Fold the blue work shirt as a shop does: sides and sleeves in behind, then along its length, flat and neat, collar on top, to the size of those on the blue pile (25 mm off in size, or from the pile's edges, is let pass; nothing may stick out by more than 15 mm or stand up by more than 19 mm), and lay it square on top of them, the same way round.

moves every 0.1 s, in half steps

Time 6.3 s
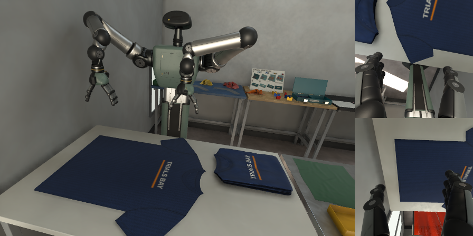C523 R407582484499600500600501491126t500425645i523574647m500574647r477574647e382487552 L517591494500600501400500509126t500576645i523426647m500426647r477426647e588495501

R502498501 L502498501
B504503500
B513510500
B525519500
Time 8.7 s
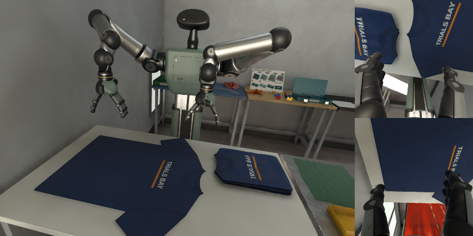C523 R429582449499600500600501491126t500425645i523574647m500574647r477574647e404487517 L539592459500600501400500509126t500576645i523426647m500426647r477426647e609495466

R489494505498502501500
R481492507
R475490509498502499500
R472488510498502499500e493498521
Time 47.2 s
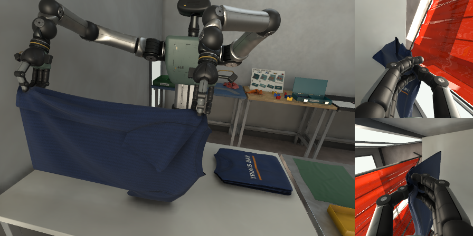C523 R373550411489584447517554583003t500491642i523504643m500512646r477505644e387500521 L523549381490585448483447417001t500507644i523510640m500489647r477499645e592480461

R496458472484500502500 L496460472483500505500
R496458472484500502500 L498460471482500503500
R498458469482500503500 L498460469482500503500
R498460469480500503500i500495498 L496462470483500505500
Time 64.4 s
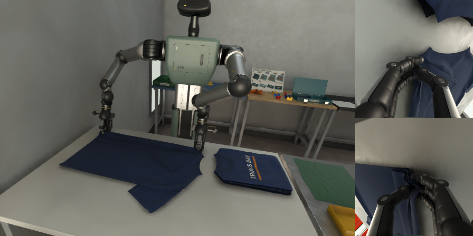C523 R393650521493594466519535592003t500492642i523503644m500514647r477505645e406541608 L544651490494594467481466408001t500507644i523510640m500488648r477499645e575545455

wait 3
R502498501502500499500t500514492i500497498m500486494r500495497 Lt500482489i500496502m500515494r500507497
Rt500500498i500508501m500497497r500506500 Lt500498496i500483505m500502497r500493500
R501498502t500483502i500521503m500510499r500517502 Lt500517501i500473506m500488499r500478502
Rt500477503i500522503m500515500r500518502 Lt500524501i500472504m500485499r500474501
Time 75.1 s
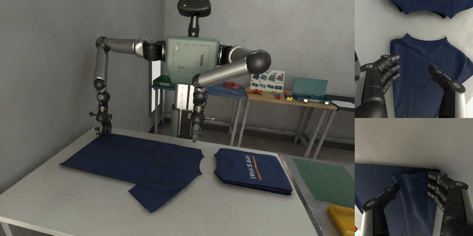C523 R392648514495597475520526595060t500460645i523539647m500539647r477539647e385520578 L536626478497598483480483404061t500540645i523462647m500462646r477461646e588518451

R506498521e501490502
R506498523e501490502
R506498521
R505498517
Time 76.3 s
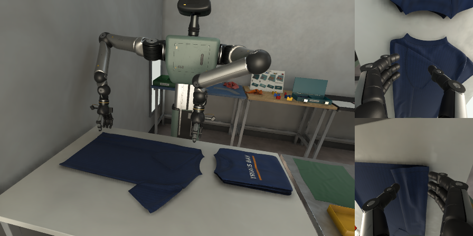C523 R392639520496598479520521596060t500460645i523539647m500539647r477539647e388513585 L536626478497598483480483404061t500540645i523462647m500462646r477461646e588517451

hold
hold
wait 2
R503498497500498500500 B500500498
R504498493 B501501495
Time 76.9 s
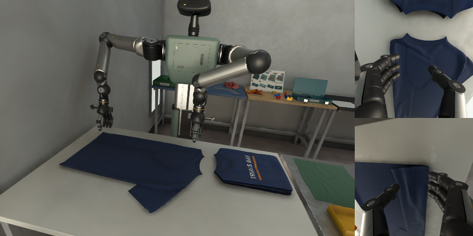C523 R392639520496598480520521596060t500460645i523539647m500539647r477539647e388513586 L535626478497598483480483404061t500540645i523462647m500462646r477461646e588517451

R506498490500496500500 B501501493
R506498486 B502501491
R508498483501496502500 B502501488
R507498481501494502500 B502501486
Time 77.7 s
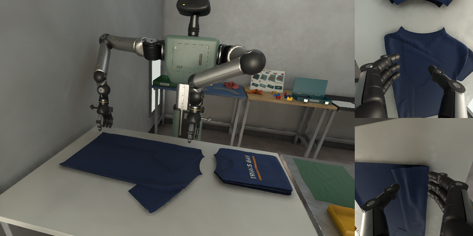C523 R392639520496598480520520596060t500460645i523539647m500539647r477539647e388516588 L529626476495598483472483406061t500540645i523462647m500462646r477461646e579517445

R512496468498492501500 B503502479
R514496467498490501500 B503502478
R513498465500490500500 B503502477
R511498466500490500500 B503502476
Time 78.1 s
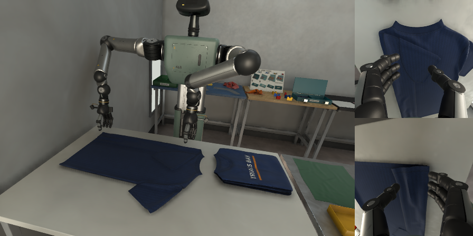C523 R393639520496598479519521596060t500460645i523539647m500539647r477539647e388518590 L525626475494598484467483407061t500540645i523462647m500462646r477461646e572517440

R513498465500490500500 B504502476
R514498467500492500500 B504502477
R513496465501492502500 B503502477
R512496468501492502500 B503502478
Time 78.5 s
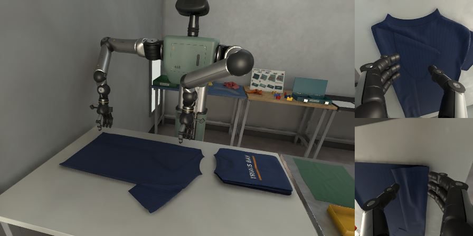C523 R392639520496598480520521596060t500460645i523539647m500539647r477539647e388521592 L519626473493598484459483410061t500540645i523462647m500462646r477461646e564517436

R512496470500492500500 B503501479
R511498472500492500500 B503501481
R510500475500492500500 B503502482
R510498476500492500500 B503502483
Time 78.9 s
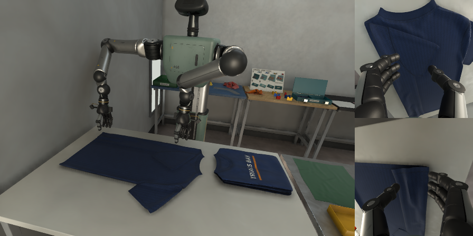C523 R392639520496598480520520596060t500460645i523539647m500539647r477539647e388523593 L514626473492598484454483413061t500540645i523462647m500462646r477461646e557517432

R511496478500494500500 B502501485
R509498481500496500500 B502501488
R506498486498496501500 B501501490
R507498488 B501501491
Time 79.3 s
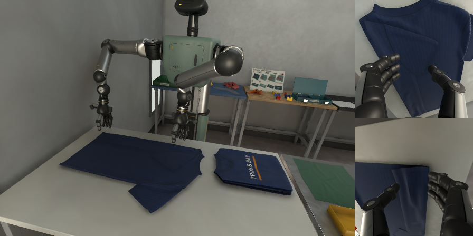C523 R392639520496598480520521596060t500460645i523539647m500539647r477539647e388524594 L511626472492598485450483415061t500540645i523462647m500462646r477461646e552517430

R507498494500498500500 B501500494
R503498497 B501500497
hold
hold
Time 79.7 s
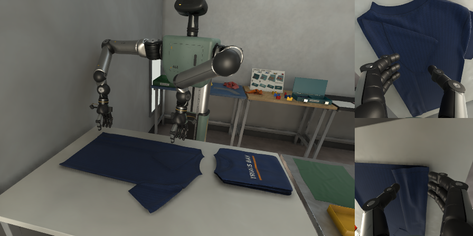C523 R392639520496598480520521596060t500460645i523539647m500539647r477539647e388524595 L510626472491598485449483416061t500540645i523462647m500462646r477461646e551517430

hold
R501494496t500501500i500499500m500499500r500499500 L501498496t500499500i500501500m500501500r500501500
R499490490502500499500t500504500i500496500m500496500r500496500 L499498488500498500500t500496500i500503500m500503500r500504500
R498486478t500505500i500495500m500495500r500495500 L496496476502496499500t500494499r500503500
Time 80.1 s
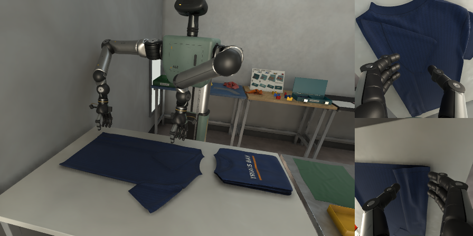C523 R392638519496598480520520596059t500461645i523538647m500538647r477538647e388524594 L510626471492598485450483415060t500540645i523462647m500462646r477462646e552517429

R497482468504500501500t500505500i500495500m500495500r500495500 L492496465502496499500t500499500i500501500m500501500r500501500
R495474458506500500500t500501500i500499500m500499500r500499500 L489494451502496499500t500497500i500502500m500502500r500501500
R493470450506500500500t500507499i500496499m500496499r500496499 L488494441504494499500t500500501m500501500
R491470444506500500500t500501500i500499500m500498500r500499500 L487494437504492501500
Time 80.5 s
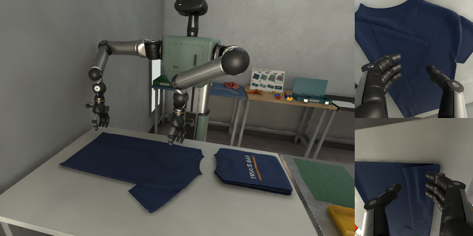C523 R390633510497599483520517597050t500465645i523534646m500533646r477533646e385526585 L507625460493599487453485413054t500536645i523464647m500464647r477464646e559515428

R492470442506500498500t500503500i500498500r500498500 L485494438504492501500
R492472442506500498500t500508499i500495500m500495500r500495500 L485492436504492499500e518486499
R490474441508500500500t500501500i500499500m500499500r500499500e490502424 L485492436504492499500
R490478441508500500500t500499500 L485492436504492499500t500500499
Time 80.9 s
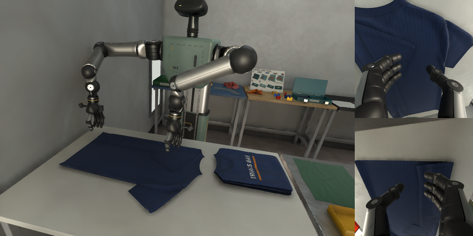C523 R387628497498599488520512597041t500470644i523530646m500530646r477530646e382527572 L503624446495599490458488410055t500537645i523465647m500464647r477465646e564513427

R491480438506500500500m500502500 L484494434504492499500
R492486440506500500500 L486494435504494499500
R492486440 L485492436502494499500
R491486442502500499500 L485492438502492499500
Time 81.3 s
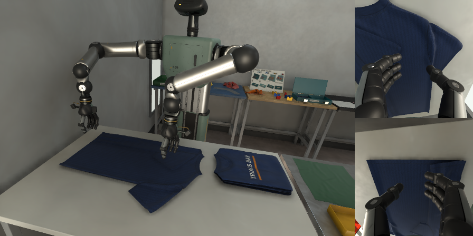C523 R385625483498600493520508598046t500468644i523531646m500531646r477531646e382527557 L499623432496600492463491407055t500537645i523465647m500464647r477465646e565513427

R488486441502500499500 L485492436502492499500
R488488439504500499500 L485492436504492499500
R488490439 L485494436504492499500
R486488440504500501500 L485494436502492499500
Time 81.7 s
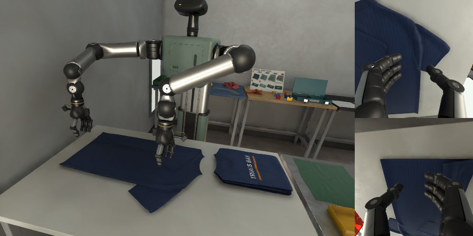C523 R381623470499600495520505598046t500468644i523531646m500531646r477531646e384527542 L495622417498600495469495405055t500537645i523465647m500464647r477465646e561513427

R485488438e523486419 L486494435502492499500
R486492440502500499500e527476418 L487494437504492499500
R484492440502500499500e533480416 L485492438504492501500
R484492442504500501500e542490412 L485492438502494501500
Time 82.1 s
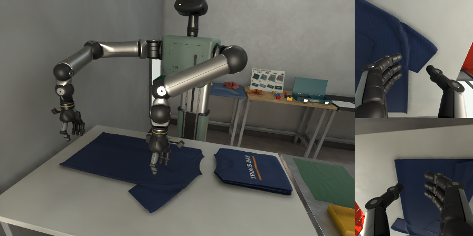C523 R376622456500600497520502598046t500468644i523531646m500531646r477531646e389523526 L491621403499600498475498403055t500537645i523465647m500464647r477465646e555515429

R484494442e549496414 L488494439502494499500
R487496452502500499500e550504424 L491494451502494499500
R489496461e546512432 L491494461502494499500
R495498474 L495496474
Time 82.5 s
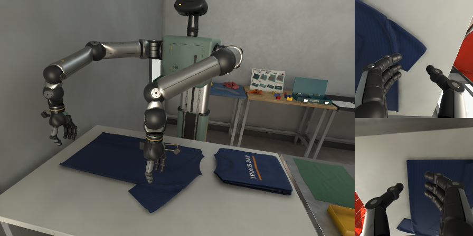C523 R372621445501600500520500598046t500468644i523531646m500531646r477531646e399523510 L488620391500600500479500402055t500537645i523465647m500464647r477465646e545517432

R499498488 L496496486
R501496498 L501496496
R504496501
L505498503500498500500
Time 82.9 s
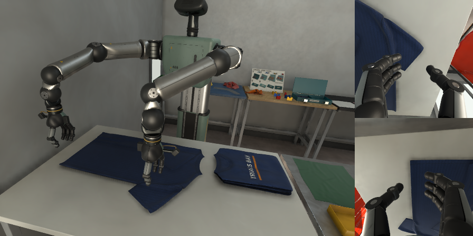C523 R371621443500600500520500598046t500468644i523531646m500531646r477531646e401524507 L487619389500600500479500402055t500537645i523465647m500464647r477465646e542518433

hold
hold
hold
hold
R504496505
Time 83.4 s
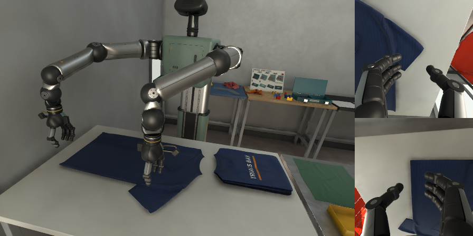C523 R371621443500600500520500598046t500468644i523531646m500531646r477531646e401524507 L487620389500600500480500402055t500537645i523465647m500464647r477465646e542518433

R504496507 L505498505
hold
R505498505
hold
hold
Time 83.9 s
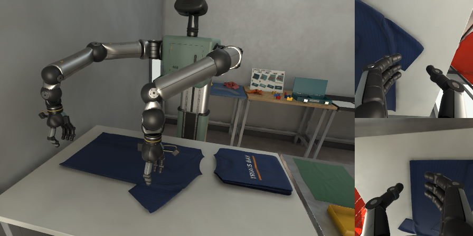C523 R371621443500600499520501598046t500468644i523531646m500531646r477531646e400524508 L487620389500600500480500402055t500537645i523465647m500464647r477465646e543518432

R505500503 L503502503
R505512503e513520486 L503512503e490516503
R503526503e514534484 L504528501e488528503
R503530503e513534486 L504532501e488534503
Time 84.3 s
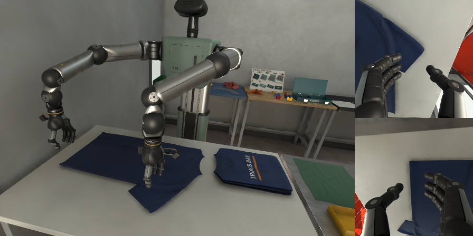C523 R371625443500600500520500598046t500468644i523531646m500531646r477531646e401527507 L487624389500600500480500402055t500537645i523465647m500464647r477465646e542520433

R503526503e509530489 L502526501e490532503
R503522503e509528489 L503522503e492530502
R503518503e509524487 L503518503e492526502
R505518503e509526489 L503520503e492528502
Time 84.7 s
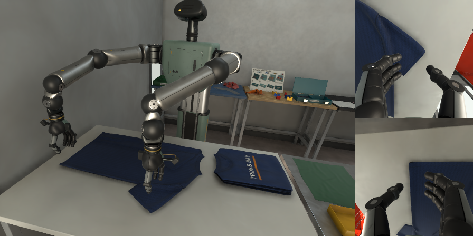C523 R371631443500600500520500598046t500468644i523531646m500531646r477531646e401532507 L487629389500600500480500402055t500537645i523465647m500464647r477465646e542526433

R505522503e509532489 L503524503e492534502
R503522503e509530489 L503522503e492530502
R503524503e509530489 L502524501e490530503
R505522503e508532490 L502524501e490532503
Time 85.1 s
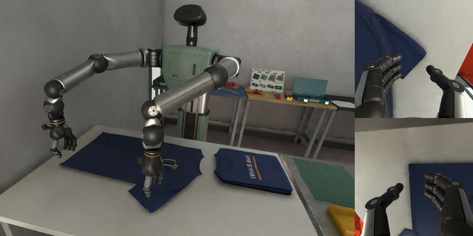C523 R371636443500600500520500598046t500468644i523531646m500531646r477531646e401538507 L487635389500600500480500402055t500537645i523465647m500464647r477465646e542531433

R505526505e509534489 L505528503e492536502
R503520503e509526489 L505520503e492528502
R503520503e509526489 L503520503e492528502
R503518503e508528490 L503520503e492528502
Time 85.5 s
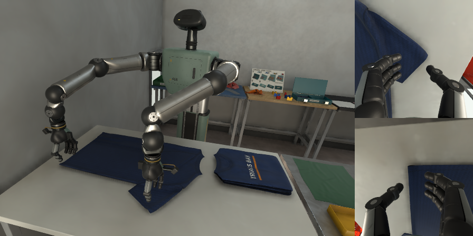C523 R371642443500600500520500598046t500468644i523531646m500531646r477531646e401543507 L487640389500600500480500402055t500537645i523465647m500464647r477465646e542537433

R503520503e508530490 L504522501e492530502
R505522503e508532490 L502522501e492534502
R505516503e508526490 L503518503e495528504
Re508514492 Le495514504
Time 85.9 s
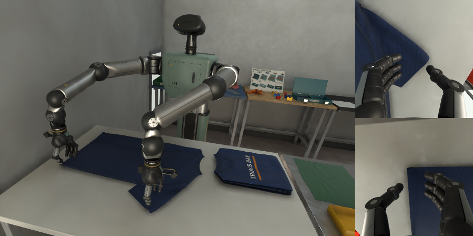C523 R371646443500600500520500598046t500468644i523531646m500531646r477531646e401549507 L487645389500600500480500402055t500537645i523465647m500464647r477465646e542542433

hold
hold
hold
hold
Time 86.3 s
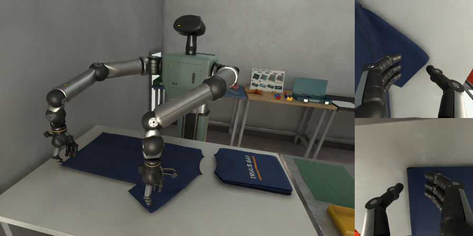C523 R371646443500600500520500598046t500468644i523531646m500531646r477531646e401549507 L487645389500600500480500402055t500537645i523465647m500464647r477465646e543542433

R503500503502500499500 L505502503
R505502505 L505504505
R505504505504500501500 L507508504502500499500
R506508507506502500500 L510512506
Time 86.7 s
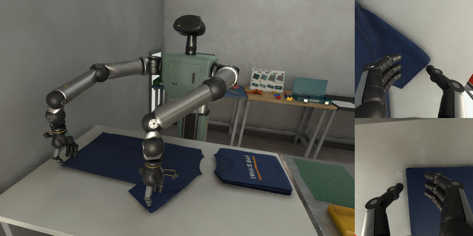C523 R371647444500600502520498598046t500468644i523531646m500531646r477531646e402550505 L488646390500600501480501402055t500537645i523465647m500464647r477465646e542543433

R507512504506500498500 L510516506502500499500
R506514507506500498500 L510518506504500499500
R505514505 L505518505
R505514505504500499500e532518473 L505518503
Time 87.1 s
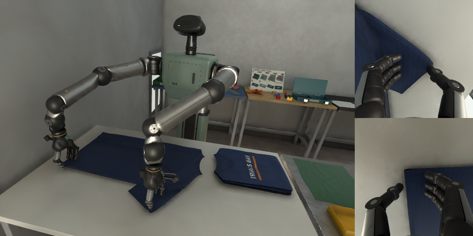C523 R372650444501600506520494598046t500468644i523531646m500531646r477531646e407553500 L489650390501600503480503402055t500537645i523465647m500464647r477465646e542546433

R504514505 L505516503
R505510503 L505514503
R505508505 L503510503
R504504507 L503508503
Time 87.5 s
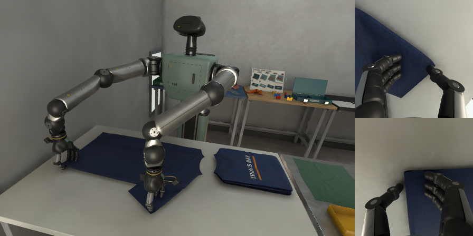C523 R372653444502600507520493598045t500468644i523531646m500531646r477531646e410555498 L489653390501600503480503402055t500537644i523465647m500464647r477465646e541548433

Rt500499501
Rt500498501 Lt500500501
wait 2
R504504507 L503504503
R504504507498500501500t500498501 L503504503498500501500
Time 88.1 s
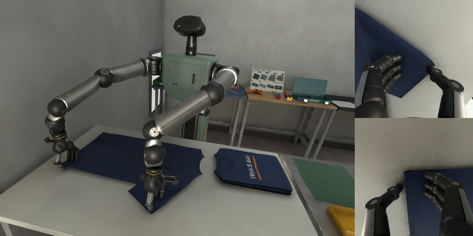C523 R372653444502600506520494598046t500468645i523531646m500531646r477531646e410555498 L489653390501600502480502402054t500536645i523465647m500464647r477465646e541549433

hold
hold
Rt500498501
Rt500497501
Rt500501500i500499500m500499500r500499500 L503504503t500498500i500502500m500502500r500502500
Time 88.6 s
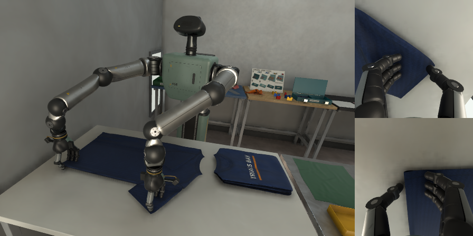C523 R372653444501600505520495598046t500468645i523531646m500531646r477531646e408554500 L489653390500600501480501402054t500536645i523465647m500465646r477465646e542548433

R504504507t500505500i500495500m500495500r500495500 L504504505t500495500i500506500m500505500r500505500
R505504511t500508500i500492500m500492500r500492500 Lt500491500i500509500m500508500r500508500
R506502513t500512500i500489500m500489500r500489500 L504504507t500488500i500511500m500511500r500511500
R504502515t500509500i500493500m500493500r500493500 L503504510t500488500i500512500m500512500r500512500
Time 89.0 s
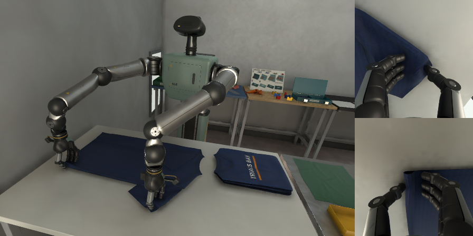C523 R372653445501600505520495598030t500475645i523523646m500523647r477522646e406554501 L489653391500600501480501402038t500529645i523474647m500473647r477473647e543548433

R504502515t500510497i500495499m500495499r500496499 L505506509t500495499i500503499m500502500r500502500
R506502513t500519493i500490497m500490497r500490497 Lt500486496i500508498m500507498r500507498
R505502511t500524489i500487496m500487496r500487496 L504504507t500477491i500512496m500512496r500512496
R505500509501500502500t500519492i500489497m500488497r500488497 L504504507t500476490i500514496m500513496r500513496
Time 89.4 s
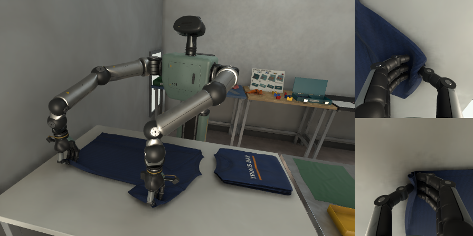C523 R372654447501600506520494598001t500494638i523512643m500512644r477512643e404553504 L489654392501600501480501402010t500512640i523485644m500484644r477484644e543548432

R505498509t500510496i500493498 L506502507i500511497m500511497r500511497
R506496509t500503500i500497500m500495499r500497500 Lt500492498i500507499m500506499r500506499
R504496507t500498503i500501502m500496500r500501502 L503498503t500500502i500502501m500504501r500502501
Rt500496503i500503502m500497500r500503502 Lt500503503i500499502m500502501r500498502
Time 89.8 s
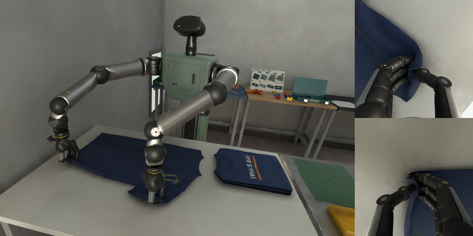C523 R373653448501600505520495598000t500495639i523509644m500513645r477508644e402553506 L489654393501600501480502402001t500505639i523492643m500487645r477490643e544548432

R503498503t500495504i500503502m500498500r500503502 Lt500505504i500498502r500498502
Rt500495503m500499500 Lt500505504i500498502m500501501r500498502
Rt500495503m500500501 Lt500505503i500498501m500500501
Rt500496502i500502501r500502501 Lt500504502i500498501
Li500498501r500499501
Rt500497501i500502501 Lt500503502r500498501
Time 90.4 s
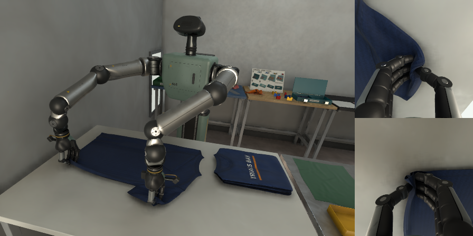C523 R373653448501600505520495598006t500488644i523511645m500512646r477511646e402553506 L489654393501600501480501402006t500511643i523490645m500487645r477488646e544548432

Lt500503502m500499501
Li500498501
Lt500503501
Li500499501
Rt500499501
Rt500500501i500501501 Lt500501500m500500501r500500501
Rt500507497i500497500m500496499r500497499 L503502503t500494498i500503499m500504499r500504499
R504500505t500515493i500492498m500492497r500492498 L504502505t500486494i500508497m500508497r500508497
Rt500522488i500488495m500488495r500488495 Lt500479489i500511495m500512495r500511495
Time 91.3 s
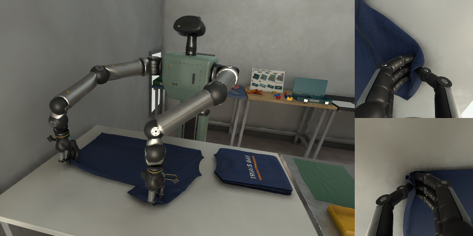C523 R373653448501600506520494598001t500491642i523509645m500510645r477509645e402553506 L489654393501600501480502402002t500509642i523492645m500489645r477491645e544548432

Rm500489496r500490496 Li500510496m500511496r500509496
Rt500517491m500487496 Lm500512496
Ri500496499m500486495r500496499 Lt500484491i500504499r500504499
hold
Lm500514495
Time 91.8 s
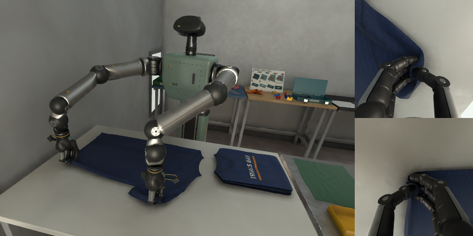C523 R373653448501600505520494598000t500495641i523500642m500512646r477501643e402552506 L489654393500600501480502402000t500505641i523500642m500488646r477498642e544547432

Rt500516491i500497499 Lt500484491i500503499r500503499
Rm500485494r500496498
Lr500503499
R503498503m500484494 L503496503
R503496503498500501500 L504492505
R503494503496500501500r500497499 L504484507498500501500t500484491m500515495r500503499
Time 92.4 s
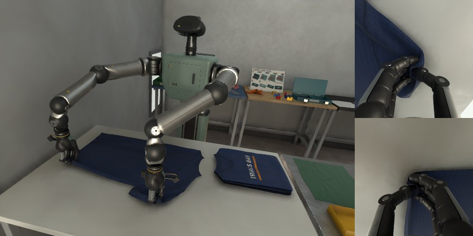C523 R373653448501600505520495598000t500495641i523500642m500513646r477500642e401552507 L489653393501600501480501402000t500504641i523501642m500487646r477499642e545547432

R503490503496500501500 L505474511496500501500i500503499
R502486506494500502500t500516491i500498499 L509464516494500502500m500516494r500503499
R504484505492500502500r500496498 L507458519492500502500t500485492m500517494r500503499
R502482508492500502500m500483494 L508456523492500502500
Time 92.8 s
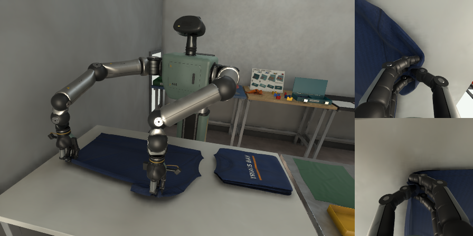C523 R373651448500600500520500598000t500496641i523499642m500513647r477500643e397550512 L490645396499600496480496402000t500502641i523503642m500485647r477500642e551541430

R504482507492500500500 L507456527494500502500i500502499m500518493r500503499
R502484508492500500500i500498500 L510458528494500502500m500519493r500503499
R502486508492500502500t500515491m500482493 L510456528492500502500t500486492m500520493r500503499
R502484508490500503500m500481493 L511456532492500500500i500502500
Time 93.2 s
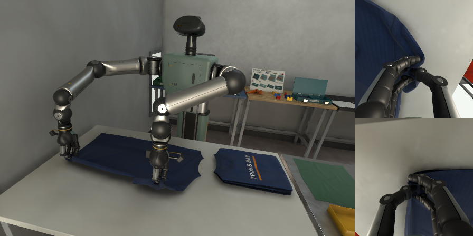C523 R373648450498600494520506598000t500498641i523498642m500514647r477500643e393548519 L492636402498600491480491402000t500501641i523503641m500485648r477501642e558534428

R503484510490500503500 L511456539492500500500t500486491r500503499
R504486514490500501500i500499499r500496498 L511456541492500502500t500486491i500502499m500521492e521466502
R506486513490500501500 L512462542492500502500i500502499
R504488514490500503500 L512468544492500500500i500502499
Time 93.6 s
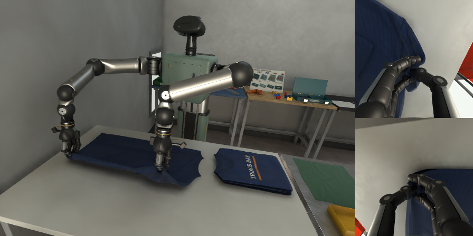C523 R374645452497599487520514597000t500498641i523497641m500514648r477500642e388547528 L494627411497599484480484403000t500501641i523505641m500485648r477502642e564527429

R504490514490500503500i500499500 L513474546492500500500
R504490515488500501500 L514478550492500502500r500502499
R505490517488500501500 L513480555490500503500
R505492517488500503500r500496499 L513482555490500501500e497480505
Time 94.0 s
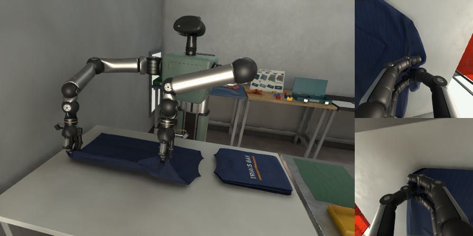C523 R374643455496598479519522596000t500498641i523496641m500514648r477500642e385547538 L496622422495597477480477405000t500501641i523505641m500485648r477503642e567523429

R505492517488500503500 L513486556490500501500e487464512
R505494517488500501500t500515491 L513494556492500502500e485468512
R505498517490500501500 L515500556494500502500e484482509
R504500515490500501500r500496498 L514508552494500502500e480498503
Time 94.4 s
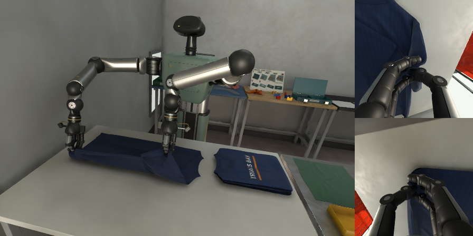C523 R375643458494595471519530594000t500498641i523496641m500514648r477499643e383547547 L499621434494596471481471406000t500501641i523505641m500485648r477503642e564517431

R506500513490500503500m500480492 L514516552494500500500e473506501
R506502515490500503500i500499500 L514520550496500499500e465498508
R504502515488500501500 L512522551496500501500e456486514
R504502515490500501500 L511524549494500502500t500486491e456494512
